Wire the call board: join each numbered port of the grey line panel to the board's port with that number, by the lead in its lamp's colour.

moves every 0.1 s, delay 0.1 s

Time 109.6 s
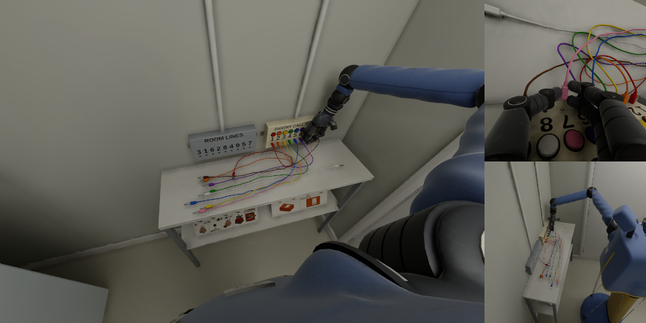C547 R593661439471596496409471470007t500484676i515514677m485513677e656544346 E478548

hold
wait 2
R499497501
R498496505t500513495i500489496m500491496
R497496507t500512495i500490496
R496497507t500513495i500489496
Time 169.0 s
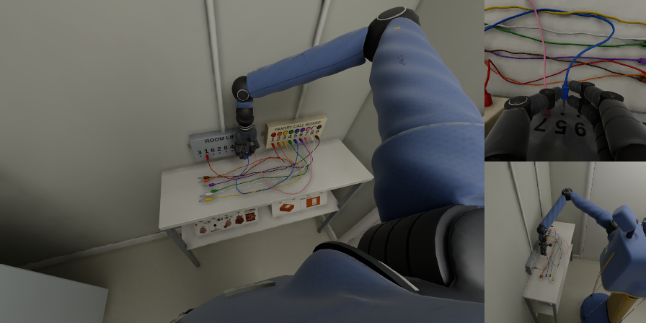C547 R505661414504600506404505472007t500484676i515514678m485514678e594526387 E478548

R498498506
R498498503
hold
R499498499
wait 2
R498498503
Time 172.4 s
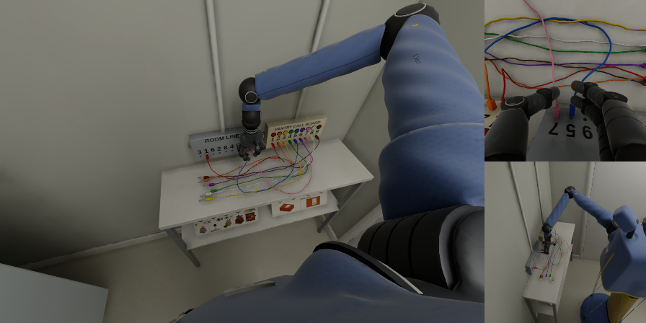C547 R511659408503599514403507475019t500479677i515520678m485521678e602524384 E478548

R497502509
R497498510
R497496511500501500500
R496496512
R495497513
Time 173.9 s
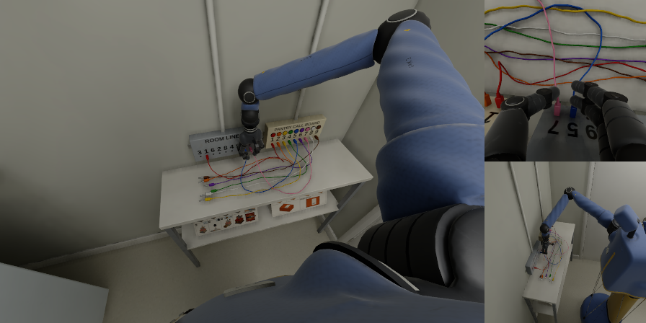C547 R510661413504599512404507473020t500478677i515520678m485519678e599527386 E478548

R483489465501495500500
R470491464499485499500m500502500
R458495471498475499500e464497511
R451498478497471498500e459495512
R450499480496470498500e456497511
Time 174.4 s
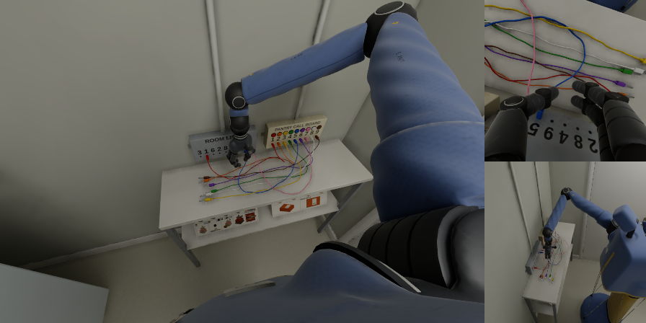C547 R496658398501599512414508449022t500477677i515522678m485522678e591524388 E478548

R450500480496470499500e457499509
R450498480497470499500e456498508
R451499480497470499500e456500507
R453501480497470499500e456500505
R459509483497471499500e460504504
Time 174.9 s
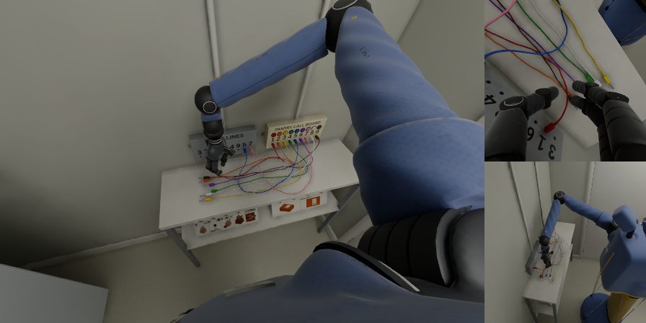C547 R470658388500600506454505411022t500477677i515522678m485522678e566521393 E478548

R467517486497471499500e465509503
R477527491497470499500e472515503
R486534493497471500500e479521503
R493532496498477500500e487521503
R498526498499484500500e492516502
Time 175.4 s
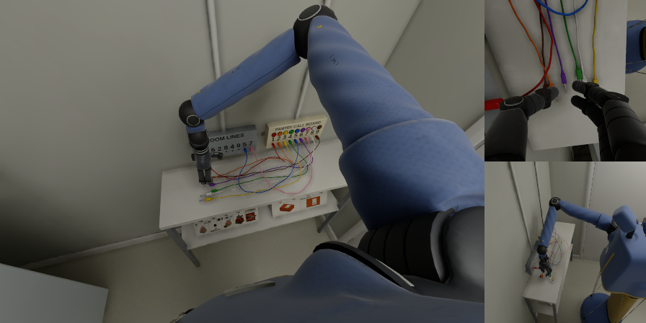C547 R458671383500600501505501400022t500477677i515522678m485522678e547526394 E478548

R499514498499491500500
R500503499
hold
hold
R503505501501498500500t500501500i500499500m500499500
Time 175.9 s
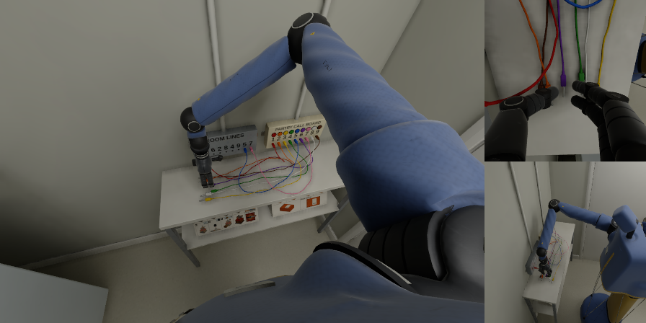C547 R457676383500600500517500401022t500477677i515522678m485522678e544529395 E478548

R506512503501495500500t500505499i500496499m500496499
R507516503500495500500t500502500i500498500m500497500
R505515502500496500500t500506498i500495498m500495498e507520502
R502514501t500499500i500500501m500500501e508526502
R500512499i500501500m500501500e508523502
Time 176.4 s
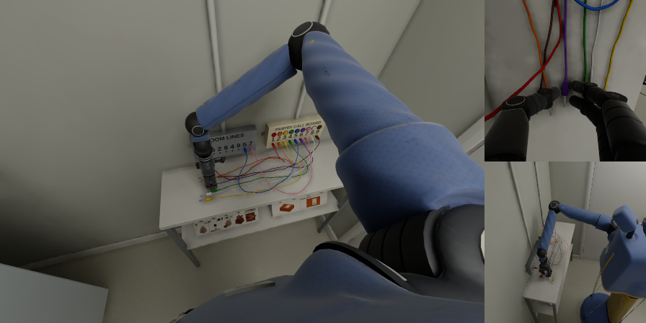C547 R460683385500600500523500403014t500482676i515518677m485518677e546534395 E478548

R500509499e503515501
R499505499t500498501
hold
hold
Rt500505498i500496499m500496499
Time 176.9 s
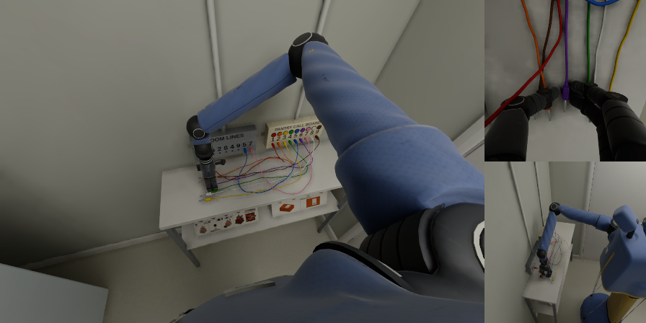C547 R460687385500600501523501403017t500480676i515519678m485519677e547540396 E478548

Rt500512495i500490497m500491497
Rt500518492i500486495m500486495
Rt500515494i500488496m500488496
R500495498
R500486497i500488496
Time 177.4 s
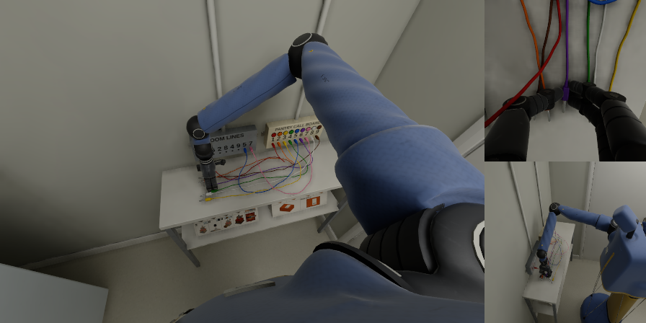C547 R460687385500600500523500403007t500485674i515515676m485515676e547540396 E478548

R500478495t500514494m500488496
R500474495t500512495i500489496m500490496
R501479495500500500500t500509497i500492498m500493498
Rt500511496i500490497m500491497
Rt500513495i500488496m500489497
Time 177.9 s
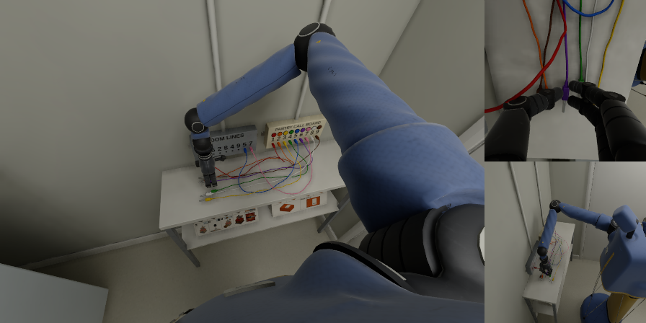C547 R460677383500600500523500403008t500485675i515515677m485515677e550535395 E478548

R499499499t500516493i500486494m500487495
hold
Rm500487495
R500496499500504501500
R500493500498511502500
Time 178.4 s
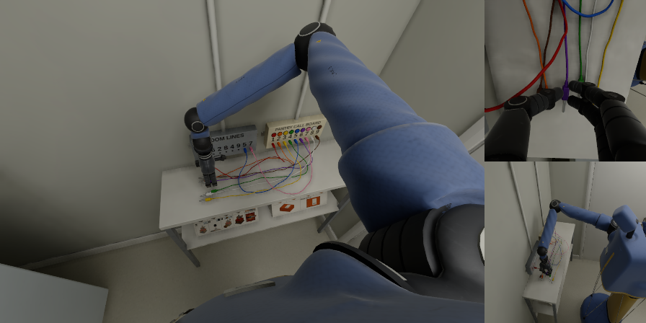C547 R460677383500600500523500403007t500485675i515515677m485515677e550534395 E478548

R501489500497519503500e519502500
R503485501496525503500e523501499
R503483501496529504500
R502483501495530504500
R502483501495530504500
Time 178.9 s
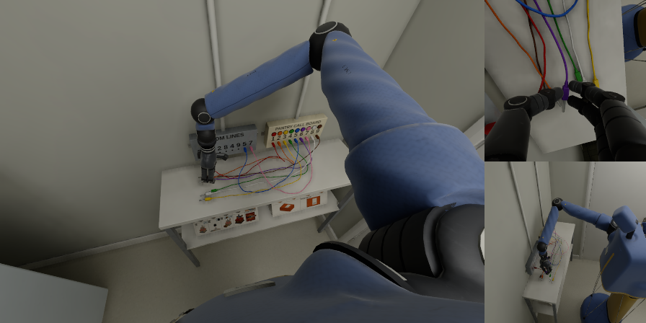C547 R461670384493600495482494402007t500485675i515515677m485515677e560534395 E478548

R502483501495529504500e529507497
R502483501495529504500e532505497
R503483501495530505500e531505495
R505486501495530504500e533506495
R508490500495530504500e533509494
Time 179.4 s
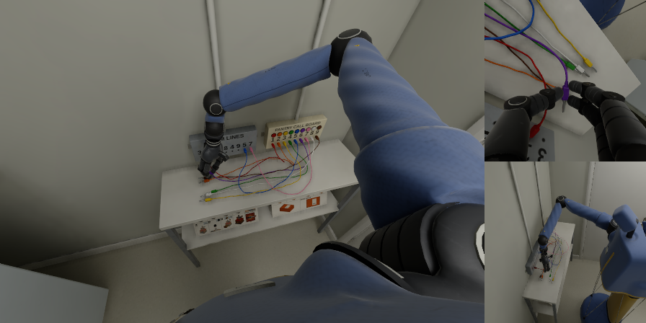C547 R462663386482598493435483426007t500485675i515515677m485515677e575537393 E478548

R510493501495530504500
R513498501496530504500
R512501501496526504500
R509500503497520504500
R504499502498513502500t500514494i500488495m500489495
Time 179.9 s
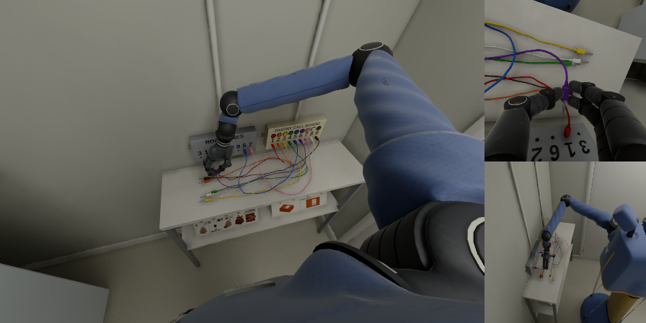C547 R468662387472596497409472469007t500485675i515515677m485515677e591545390 E478548

R501499500t500510496i500491497m500491497
R499499499500501500500
hold
hold
hold
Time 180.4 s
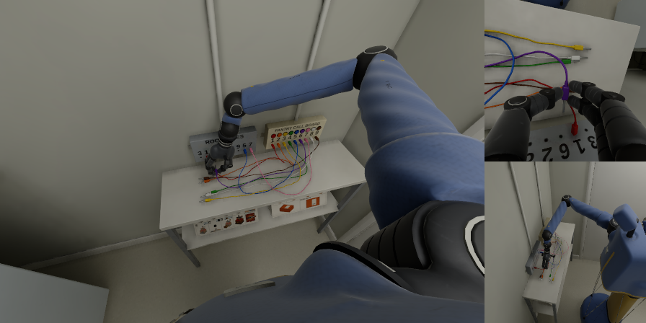C547 R469663388470595498407471477008t500485675i515515677m485515677e595547388 E478548

R499498508500498500500
R497498518500497500500
R495498527500496500500
R493498531500495500500
R494498527e492497503
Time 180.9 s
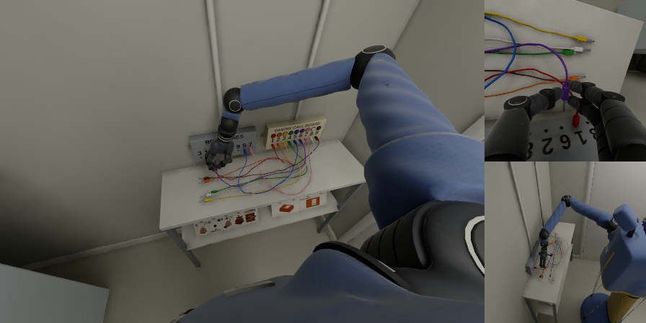C547 R467663396470595496408471472008t500485675i515515677m485515677e594546389 E478548

R495498519
R496498512
R497499509
R497499506
R498499505
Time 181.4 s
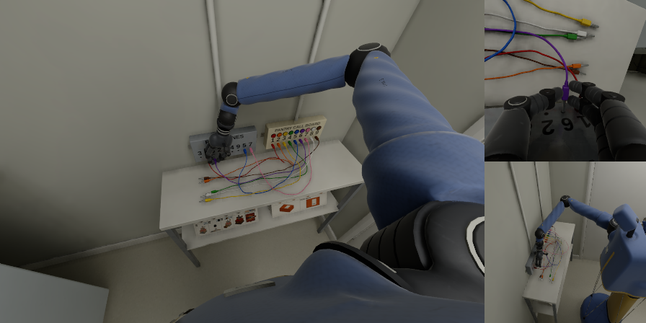C547 R465662406471595496409471471008t500485675i515515677m485515677e590545390 E478548

hold
hold
hold
hold
R498497502
R498497506
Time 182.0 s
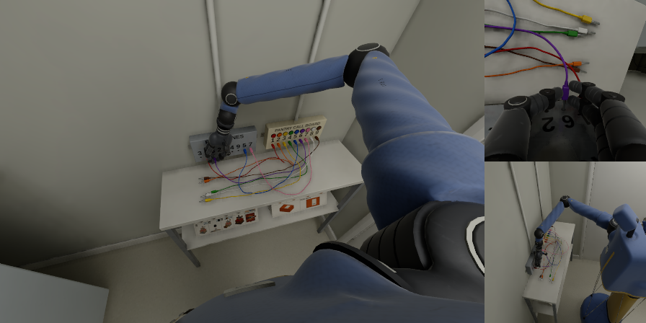C547 R465662407471595496409471471008t500485675i515515677m485515677e589545390 E478548

R497497507
R497497507
R497497505t500513495i500489496m500490496
Rt500515494i500487495m500488495
Rt500517492i500486494m500487494
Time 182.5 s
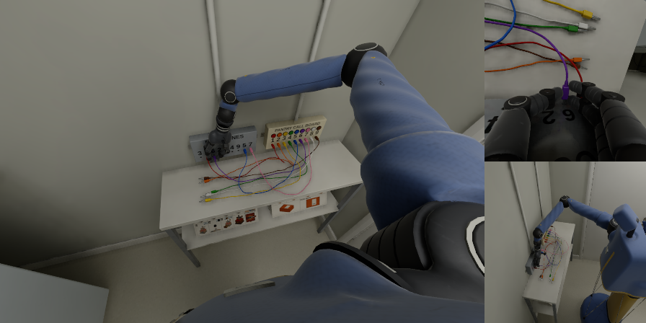C547 R464662410471596495409471471008t500485675i515515677m485515678e588545390 E478548

hold
Rt500513495i500489496m500489496
Rt500504499i500496499m500496499
Rt500499500i500501500m500501500
R499498500t500498500i500502500m500502500
Rt500498500i500503500m500503500
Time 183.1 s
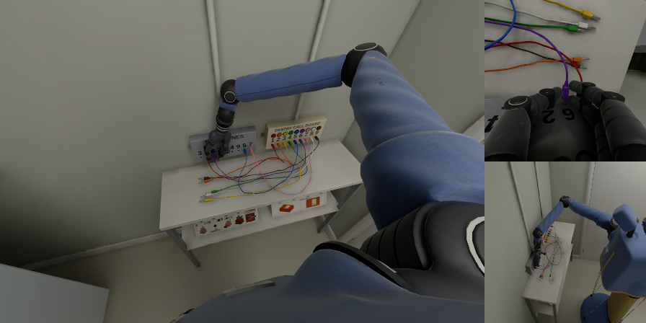C547 R464662410471596496409471471009t500484676i515516678m485515678e588545391 E478548

hold
hold
hold
R500497498
R502494495
R504491492501500499500t500499500m500501500
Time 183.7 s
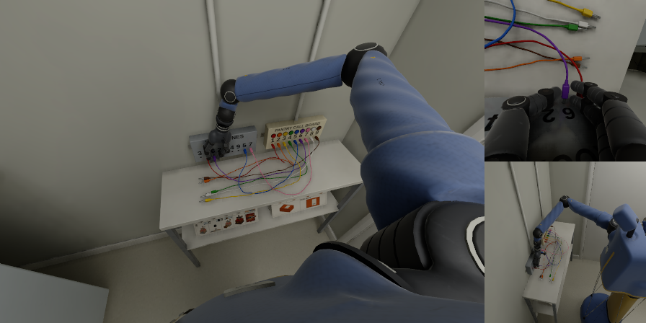C547 R464662410471595496409471471014t500482676i515519678m485518678e588545390 E478548

R505490486503501494500t500498500i500501500
R506492482505502489500t500497500m500502500e480485505
R505495480507503486500e469482507
R506497480508503484500t500498501e459482508
R506499481508504483500e452483508
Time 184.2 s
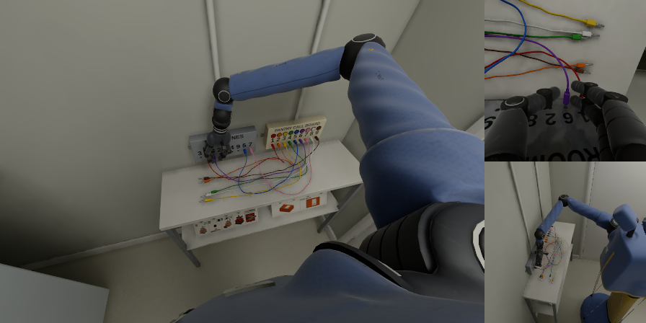C547 R467659404482598503405484472018t500479676i515520678m485520678e582539392 E478548

R506501483508504484500e447477506
R506508490506502489500e460481503
R505512497e483495502
R504510504e496503501
R500504508
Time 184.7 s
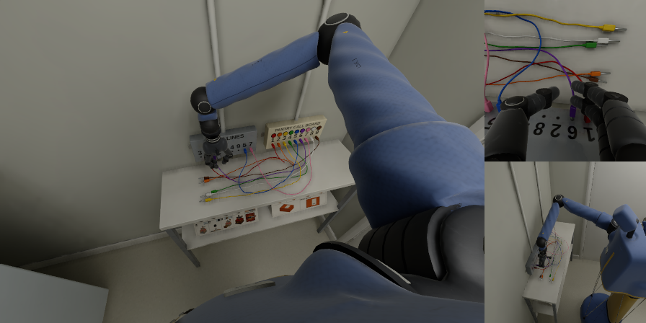C547 R472662399503599514403507475019t500478677i515520678m485521678e565531394 E478548

R498500510
R497498512m500499501
R496499513
R495499516
R495500517
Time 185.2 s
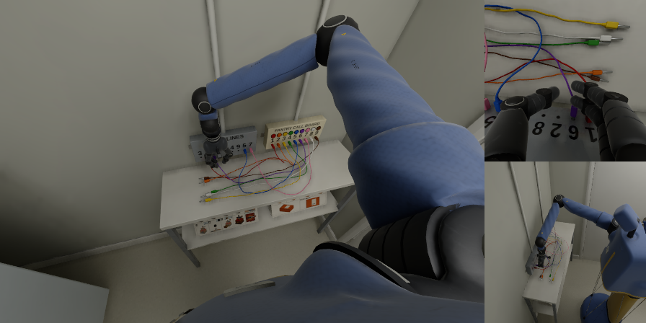C547 R471662402503599513404506474019t500478677i515520678m485520678e563531396 E478548

R496499514
R497499514
hold
Rm500500502
hold
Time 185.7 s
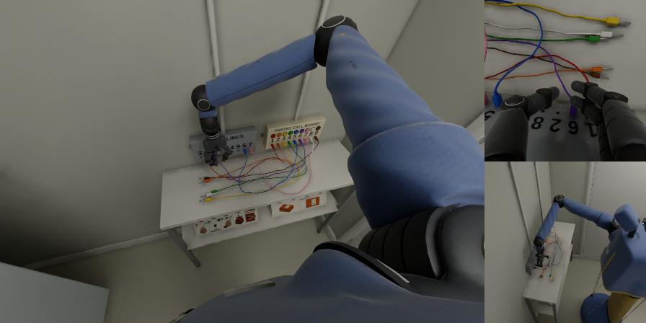C547 R470662405503599512404506472019t500478677i515520678m485519677e562531396 E478548

Rm500501502
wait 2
Rm500502502
Ri500501500m500503502
R498500506t500499500i500502500m500504502
R498498496
R496496483502502500500m500505502e496497500
R492493470501499500500e492494500
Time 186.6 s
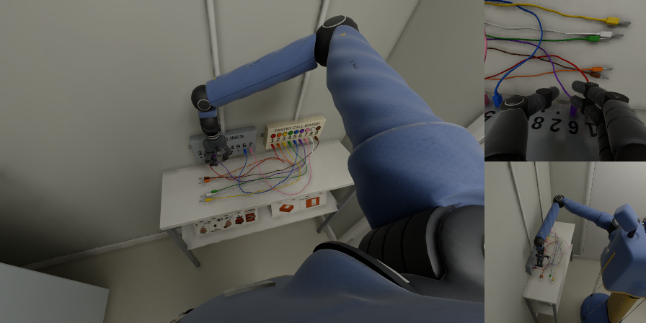C547 R470662404503599512404506473021t500478677i515521678m485520678e563531395 E478548

R488492468499491500500m500503500
R483494477496481500500m500499499
R479496487495474500500m500498499
R476498492494472500500m500498499
R476500494494471500500e486499501
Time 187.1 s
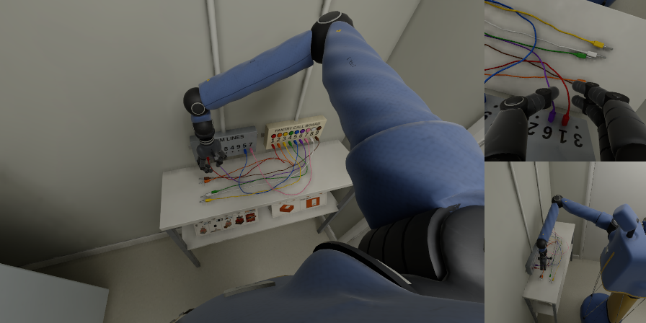C547 R463660392500600509413505451022t500477677i515522678m485523679e558529395 E478548

R476501494494472501500e484498500
R478503493494472501500
R480505493495472501500
R483507495495472501500
R485511496495472501500
